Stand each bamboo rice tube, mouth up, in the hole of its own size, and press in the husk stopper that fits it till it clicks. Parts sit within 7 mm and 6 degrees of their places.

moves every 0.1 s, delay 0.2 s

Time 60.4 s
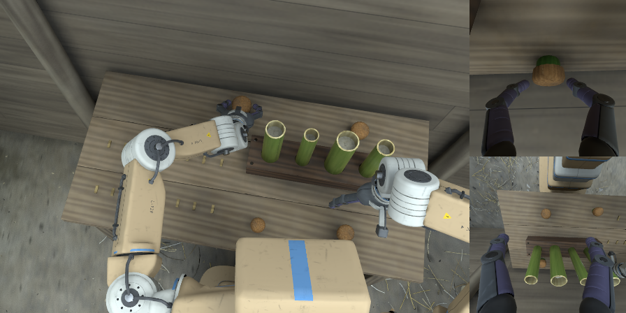C569 R573760320500600500401500517126t500426646i500574647e617682285 L505820414513567573401500517061t500539646i500461646e455738344

Lt500495500i500505500
Lt500495499i500508499
Lt500482496i500527493
Lt500470490i500543483
Lt500466487i500547478
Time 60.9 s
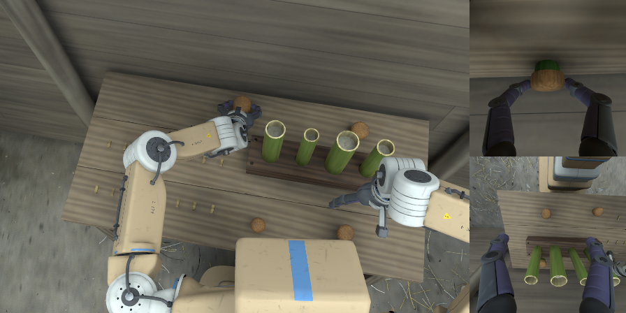C569 R573760320500600500401500517126t500426646i500574647e617682285 L506822415513567573401500517052t500534646i500466646e455741344

L499497499t500465486i500548477
L499495499t500465487
L500490499t500466487
L500483498
L500470499
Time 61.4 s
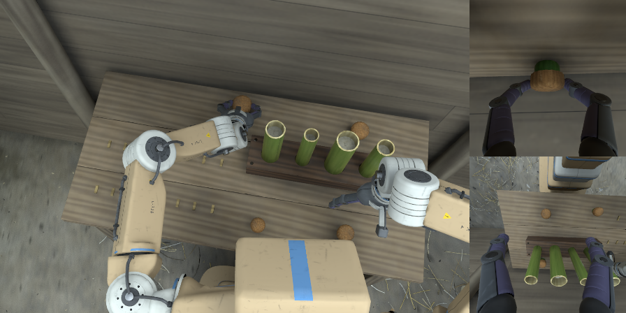C569 R573760320500600500401500517126t500426646i500574647e617682285 L506821415513567573401500517049t500533645i500467646e455741344

L500457499
L502445498e498466498
L503440496
L506437494
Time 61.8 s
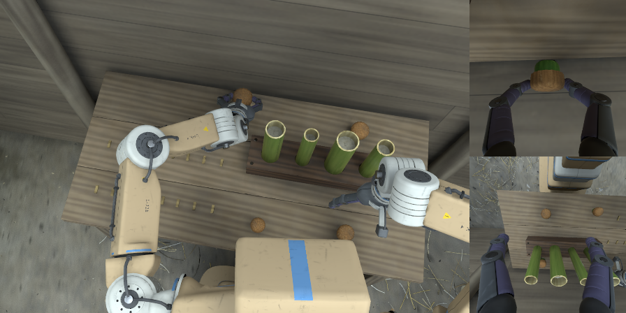C569 R573760320500600500401500517126t500426646i500574647e617682285 L506808415513567573401501517049t500533645i500467646e452734344

L509437492
L513439489500502501500
L516441487500505501500e506468489
L521446483500511500500e501469488
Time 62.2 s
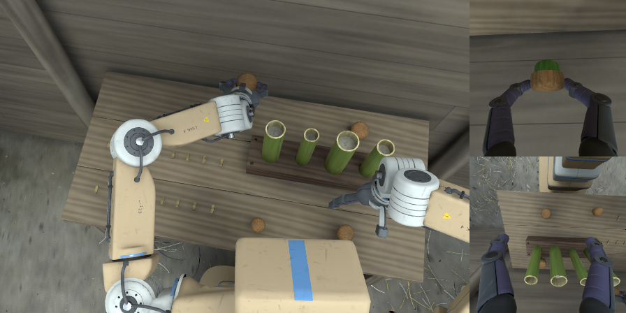C569 R573760320500600500401500517126t500426646i500574647e617682285 L509782412513567573402501517049t500533645i500467646e452719341

L526450478500518500500
L532456474500522500500
L537465470500524500500
L543474466500525500500
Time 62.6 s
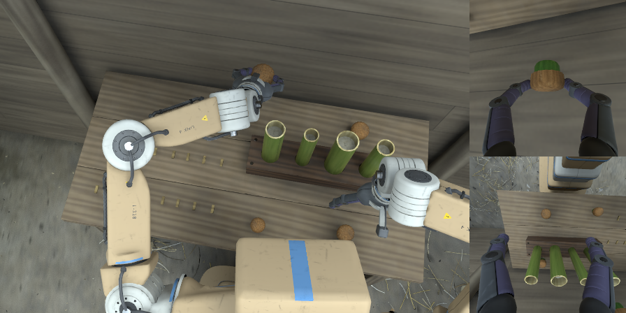C569 R573760320500600500401500517126t500426646i500574647e617682285 L519761405527567570407500536049t500533645i500467646e451706336

L544486465500524500500
L547493463500524500500
L548497463500524500500e514502501
L548500463499525499500e517504501
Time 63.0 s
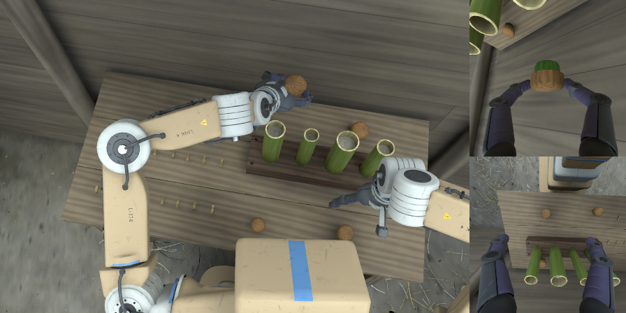C569 R573760320500600500401500517126t500426646i500574647e617682285 L537752391549567556424500566049t500533645i500467646e451702334

L547503464499525499500
L543509466500522500500
L540515469500519500500
L531519475500513499500
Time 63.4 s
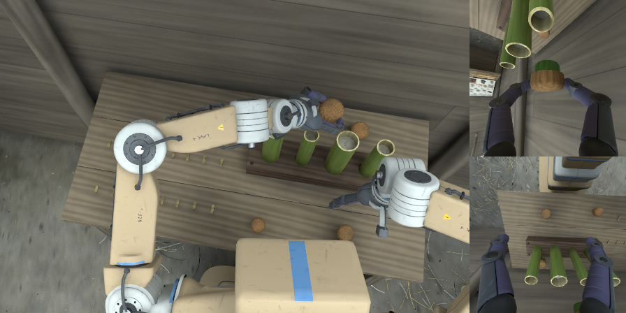C569 R573760320500600500401500517126t500426646i500574647e617682285 L558753376565567536451500587049t500533645i500467646e458703334

L518518484500506499500
L506512493
L501505497
hold
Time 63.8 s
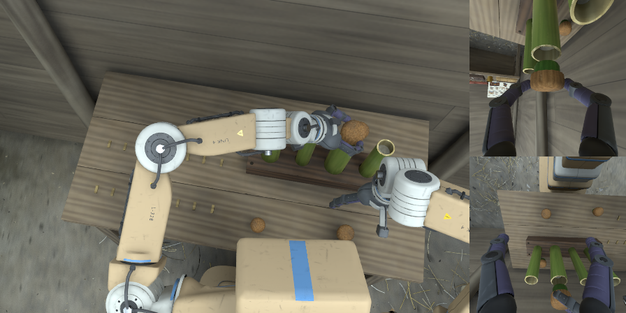C569 R573760320500600500401500517126t500426646i500574647e617682285 L569761367570567526465500594049t500533645i500467646e466708336

hold
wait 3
L497499499
hold
hold
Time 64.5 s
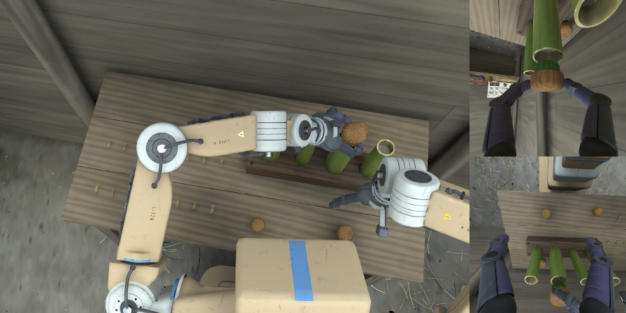C569 R573760320500600500401500517126t500426646i500574647e617682285 L569762367570567526465500594049t500533645i500467646e467709336

hold
L499502500
L498506500
L498508500
L498507499
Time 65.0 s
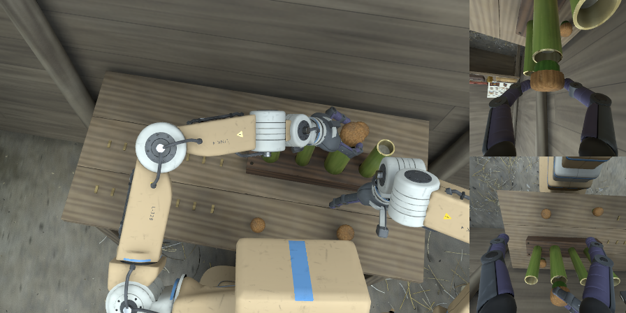C569 R573760320500600500401500517126t500426646i500574647e617682285 L569762367570567526465500594049t500533645i500467646e466710337

L498508499
L499509499
L499509499
L499509499
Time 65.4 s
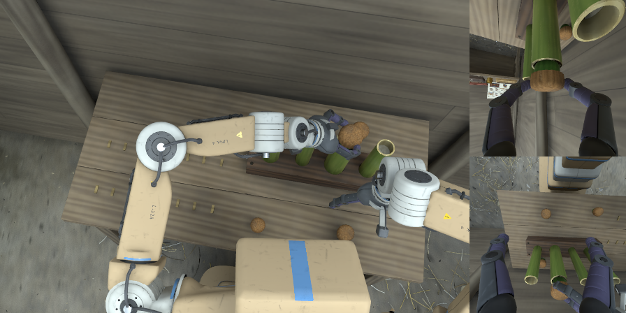C569 R573760320500600500401500517126t500426646i500574647e617682285 L568766367570567526465500594049t500533645i500467646e466712338

L499508499
L499507499
L499509499e502503501
L499511499500501501500
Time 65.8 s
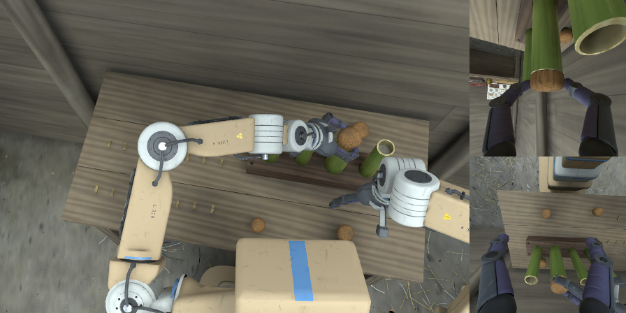C569 R573760320500600500401500517126t500426646i500574647e617682285 L568770367570567526465500594049t500533645i500467646e466714339

L499513499
L499514500
L499514499
hold
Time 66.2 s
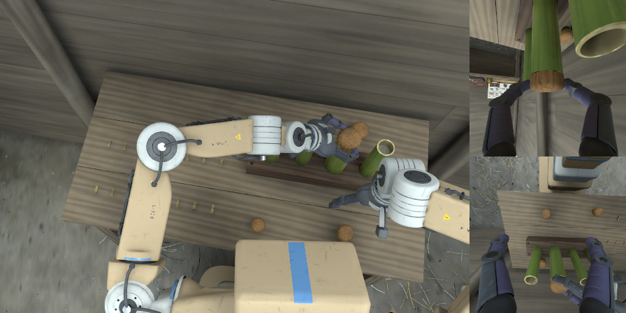C569 R573760320500600500401500517126t500426646i500574647e617682285 L568771367571566526466500594049t500532645i500466646e465715339

hold
R502493506t500505500i500494500 L499504499t500475492i500539486
R505486515501498500500t500512500i500488500 L497498498t500491498i500514497
R509478527504495501500t500511500i500489500 L492494496t500501500i500499500
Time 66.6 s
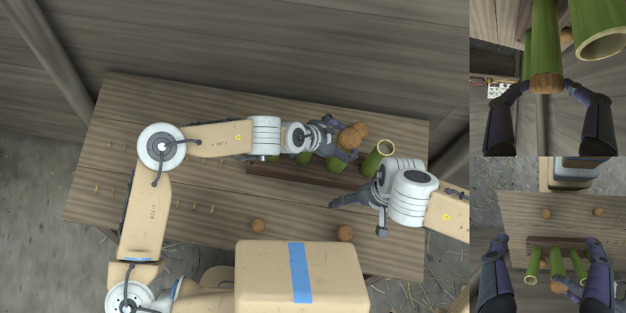C569 R573761320500600500401500517126t500426646i500574647e617682286 L568771367571565526466500594049t500532645i500466646e465715339

R512473535506491502500t500509499i500490499 L484490494t500503500i500498500
R514470543509487503500t500507500i500489500 L473481493t500505500i500496500
R516473548511485503500t500506500i500489500 L463472493t500507500i500494500
R517481551512484503500t500506500i500488500e492501506 L457467497t500506501i500495500
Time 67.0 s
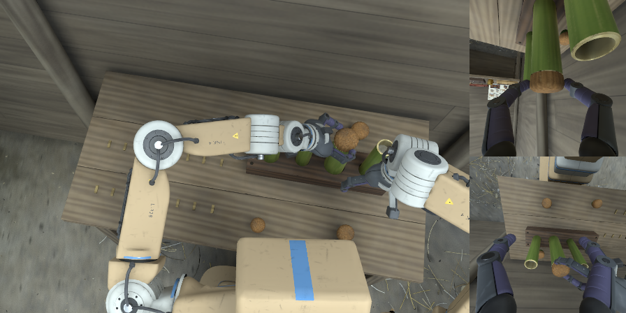C569 R577753331498600504401497510105t500439646i500560647e614680284 L565770366570567525466500594054t500535645i500464646e462713339

R519489554512483503500t500507500i500496500e496509515 L455464501
R520502555512483504500t500507500i500496500e504518523 L454462505i500499500
R519516554512482504500t500508500i500497500 L454460507
R517531547513483504500t500503500i500487499 L456460508
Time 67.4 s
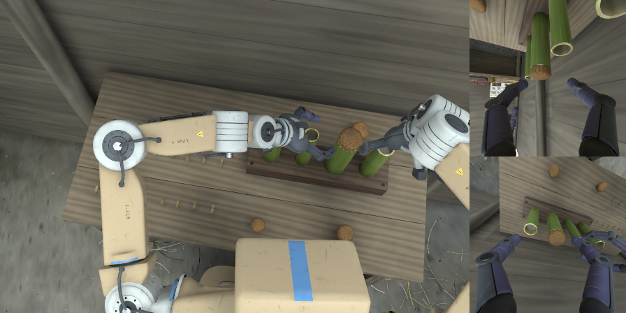C569 R583745353490598517401492487084t500447646i500548647e611680287 L549758365570567526466500594066t500541646i500459646e446706336

R515540540513483504500i500498500 L457460508e470486481
R514548535513483504500t500501500e529541521 L457459509
R512551531512484504500 L458460510
R511555528512483505500 L460461511
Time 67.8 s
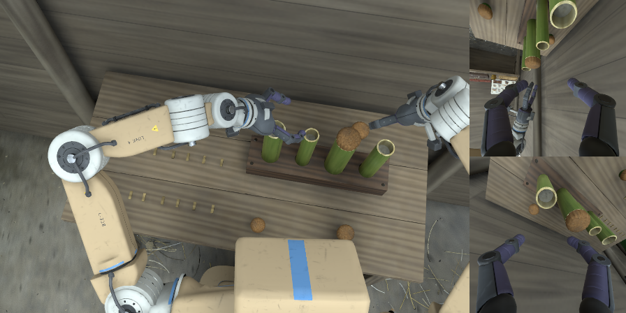C569 R590756374478593528409491460071t500453646i500540646e617692296 L530742369570567526466500594067t500542646i500459646e430701329

R509556523512483505500t500501500 L466467509
R508558518513483505500 L474474507
R506559515512484504500 L483483504
R505556510510488503500 L492491501
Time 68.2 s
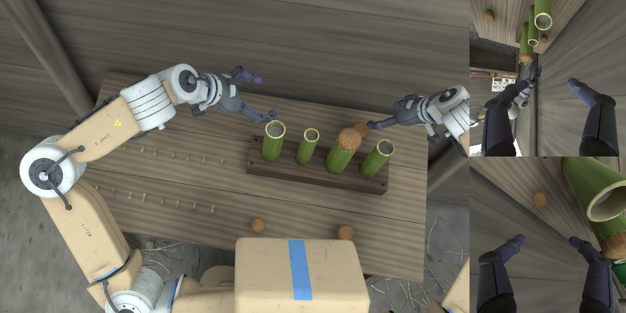C569 R595778386465587535422493438074t500454646i500544647e627709303 L514727374570567525466500594067t500542646i500459646e422697322

R502552506507492503500
R501539502504496502500
R499525499502498501500
R499511498
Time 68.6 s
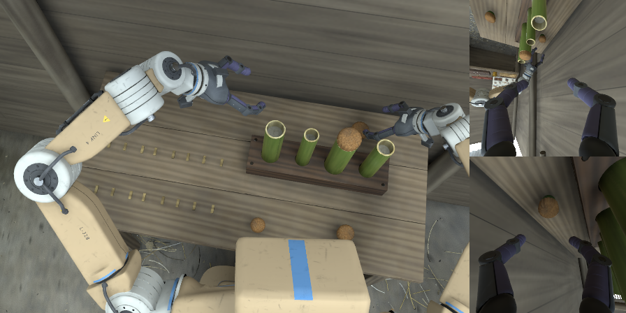C569 R597801392454580539435499424073t500454646i500544647e630727307 L509722375570567525466500594067t500542646i500459646e421695320

hold
hold
hold
hold
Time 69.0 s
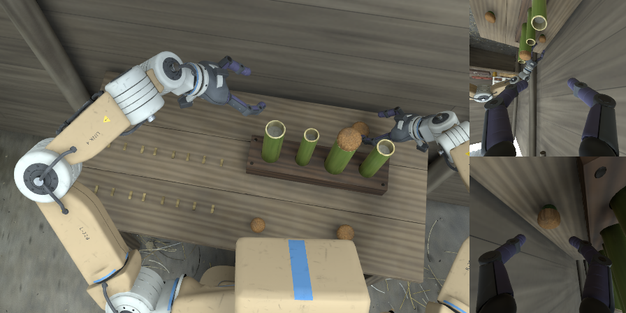C569 R597808392452579539436500423073t500454646i500544647e630732308 L509722375570567525466500594067t500542646i500459646e421695320

hold
R499498498 L501499499
hold
R499498499
L500499498
hold
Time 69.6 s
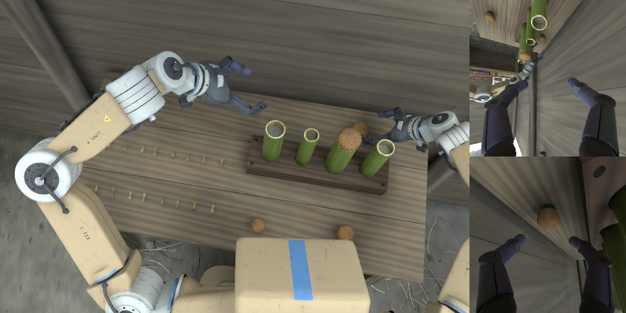C569 R596808392452579539436500423073t500454646i500544647e630732308 L510722375570567525466500594067t500542646i500459646e421695320

R499500498t500505500i500495500
R497507500
R495514502t500505500i500495500
R494520503t500505500i500495500
R493521504t500505500i500495500
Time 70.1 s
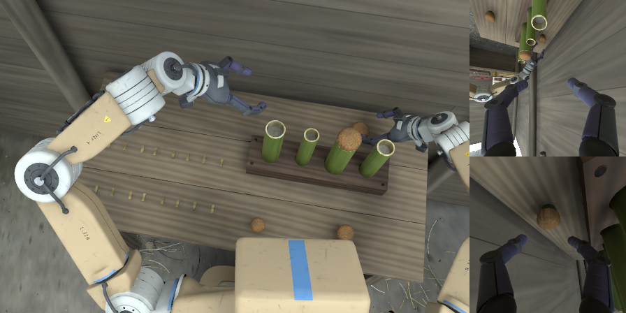C569 R596809392452579539436500423067t500458646i500541647e630733308 L510722375570567525466500594067t500542646i500459646e421695320

R494520503t500505500i500495500
R495515502t500505500i500495500
R496511501t500505500i500495500
R497506500t500505500i500495500
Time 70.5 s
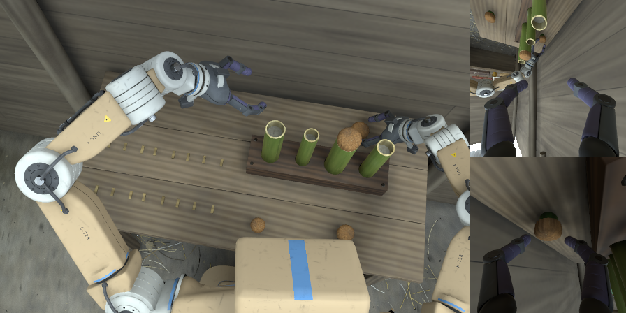C569 R593818394452579539436500423055t500464646i500536647e625740311 L510722375570567525466500594067t500542646i500459646e421695320

Rt500502500i500499500
Rt500512497i500481495
R500499498t500525491i500464486
Rt500534486i500452476
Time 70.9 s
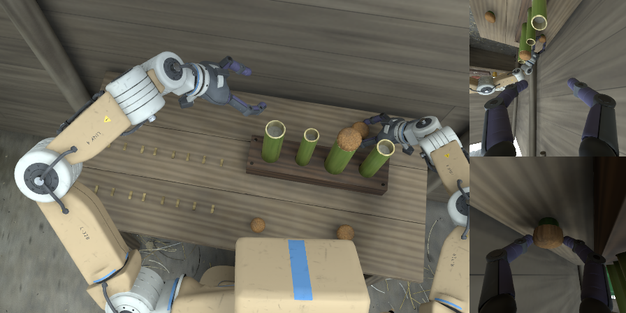C569 R592822395452579539436500423047t500469646i500532647e623743312 L510722375570567525466500594067t500542646i500459646e421695320

Ri500453477
Rt500533486i500452476
R500496498
R500493498
R500486498
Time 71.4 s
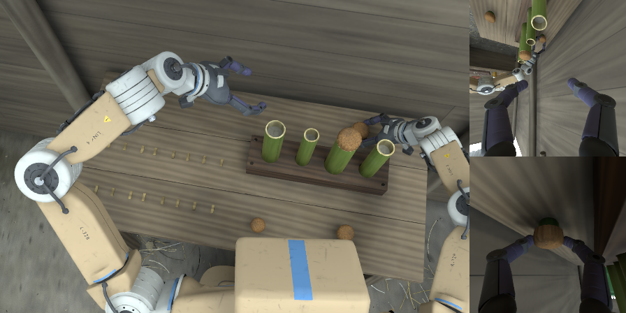C569 R592822395452579539436500423044t500471645i500531646e623743312 L510722375570567525466500594067t500542646i500459646e421695320

R500476498
R499462498
R499449499500499500500
R497439498500497500500
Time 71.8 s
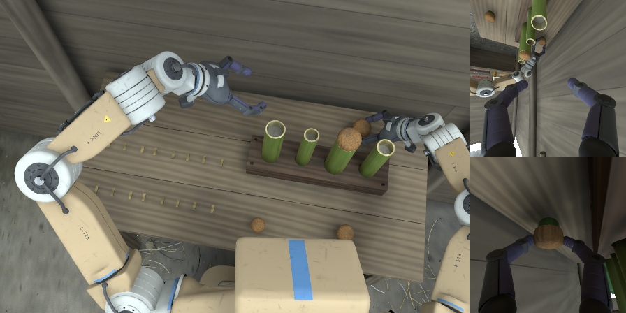C569 R592815395452579539436500423044t500471645i500531646e625739311 L510722375570567525466500594067t500542646i500459646e421695320

R494438496500496500500
R491437496500496500500
R488438495499495500500
R482439494499495500500
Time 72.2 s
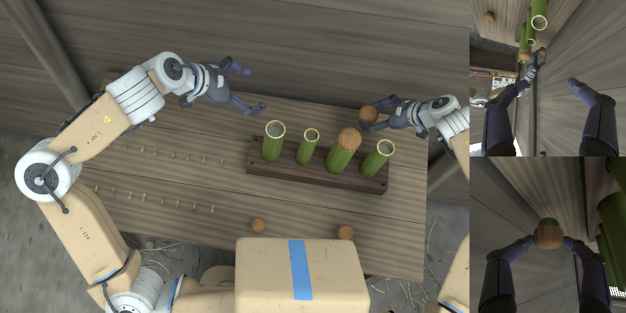C569 R591791394451579538439500421044t500471645i500531646e627725309 L510722375570567525466500594067t500542646i500459646e421695320

R477440492500495500500
R469445489500495500500
R462451486500495500500
R453463483500495500500
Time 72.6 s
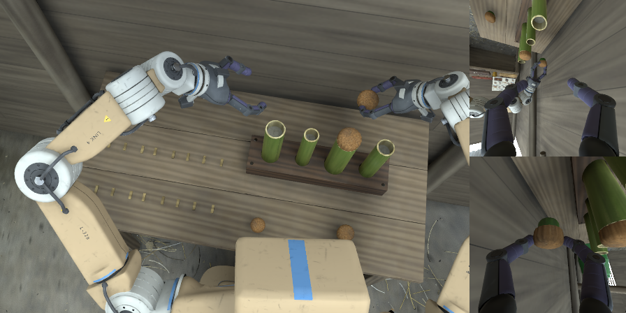C569 R583766392449579534444500417044t500471645i500531646e622711307 L510722375570567525466500594067t500542646i500459646e421695320

R447474482500495500500
R444487481499495500500
R441494481500495501500
R441501480500495501500e480496504
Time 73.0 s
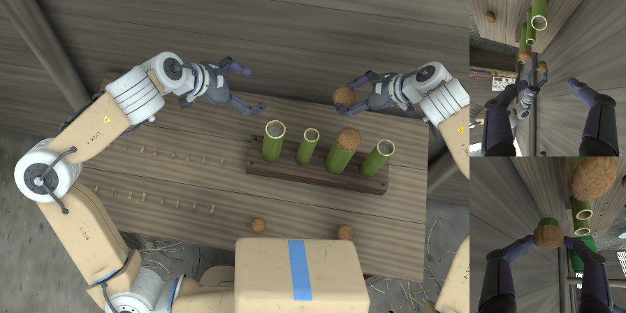C569 R562752386447579531451501413044t500471645i500531646e614702305 L510722375570567525466500594067t500542646i500459646e421695320

R442506480500495500500e477499506
R447512481500496500500e478504508
R456517484500497501500
R471519489
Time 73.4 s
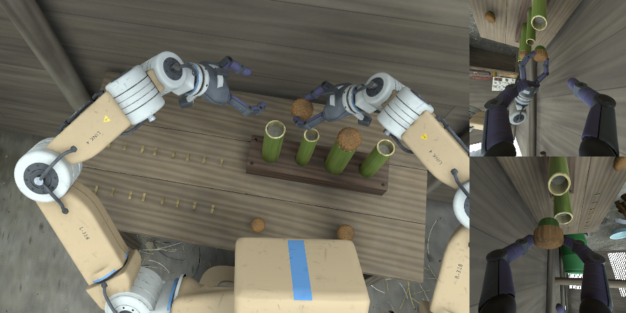C569 R538754378445579527457500410044t500471645i500531646e606699307 L509722375570567525466500594067t500542646i500459646e421695320

R484517494
R495509497
hold
hold
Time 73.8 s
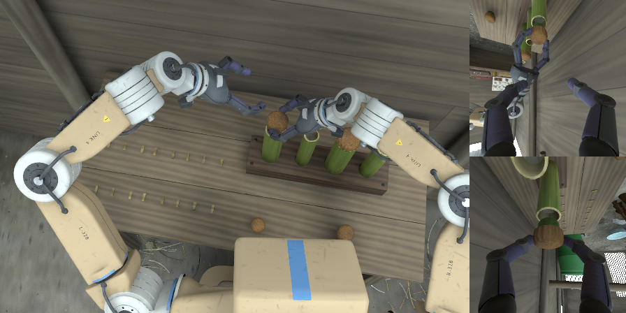C569 R526762375444579525458500409044t500471645i500531646e601703310 L509723375570567525466500594067t500542646i500459646e421695320

hold
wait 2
R503499499
hold
hold
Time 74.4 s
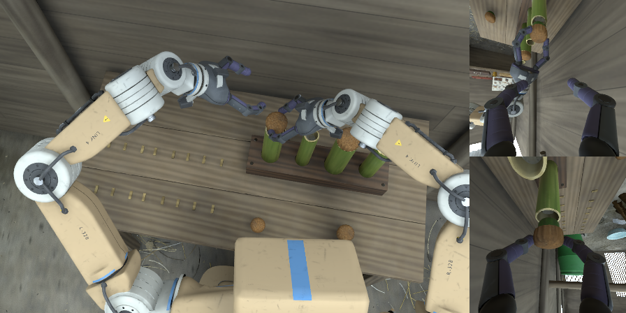C569 R526762374444579525458500409044t500471645i500531646e601703310 L509722375570567525466500594067t500542646i500459646e421695320

hold
R501502499
R501505499
R501507499
R501507499
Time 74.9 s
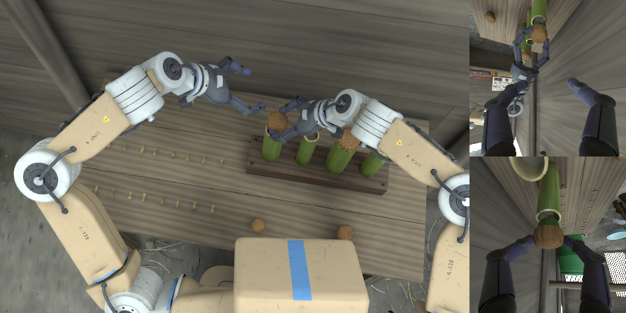C569 R527762375444579526458500409044t500471645i500531646e601704310 L509722375570567525466500594067t500542646i500459646e421695320

R501508499
R501509498
R501509498
R501508499
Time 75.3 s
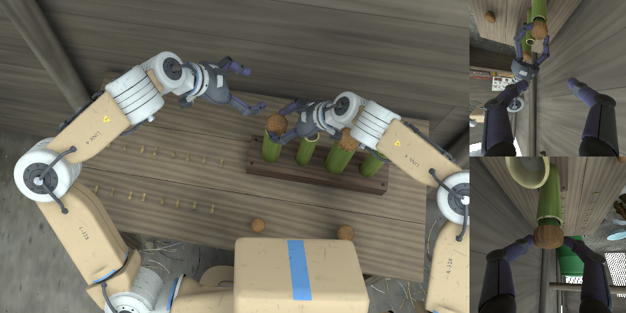C569 R527766375444579525458500409044t500471645i500531646e602706311 L509722375570567525466500594067t500542646i500459646e421695320

R501507499
R501507498
R501508498
R502511498
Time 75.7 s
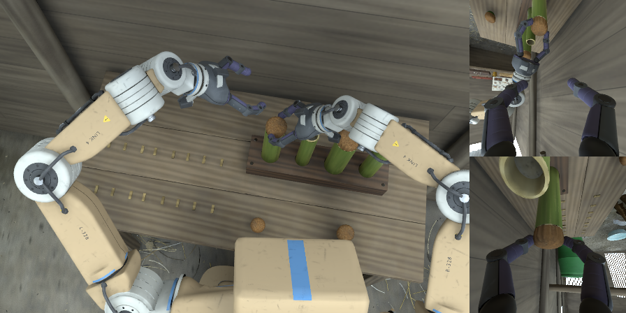C569 R527770375444579526458500409044t500471645i500531646e602708312 L509722375570567525466500594067t500542646i500459646e421695320

R502513498
R502514498
hold
hold
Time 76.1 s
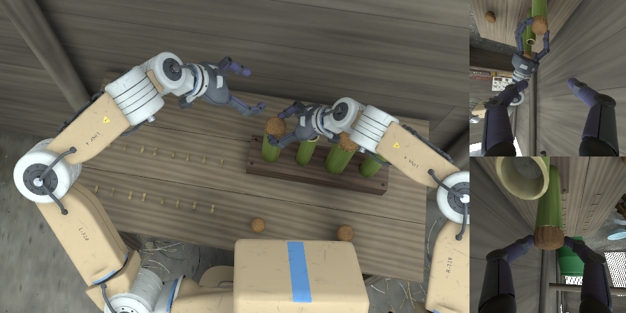C569 R526770375443578526458500409044t500471645i500531646e603709312 L509722375570567525466500594067t500542646i500459646e422695320

R502510498
hold
R502509498t500524492i500462486
R503504498t500509498i500486497
R504498497t500499500i500501500
R509494494t500497500i500502500
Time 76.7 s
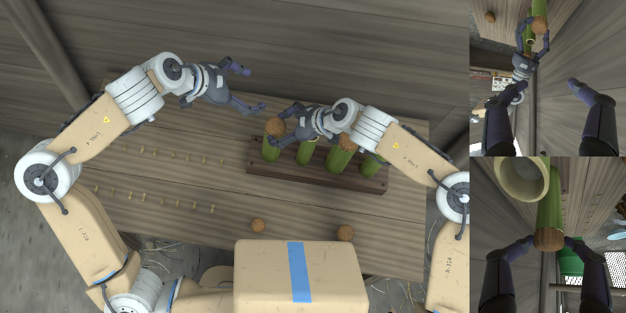C569 R526771375443578526458500409043t500472645i500531646e603709312 L509722375570567525466500594067t500542646i500459646e422695321

R515490489t500495500i500504500
R522487478501499500500t500491500i500506500
R524488465500498500500t500492501
R515496453500496500500t500495501i500503500e531490483
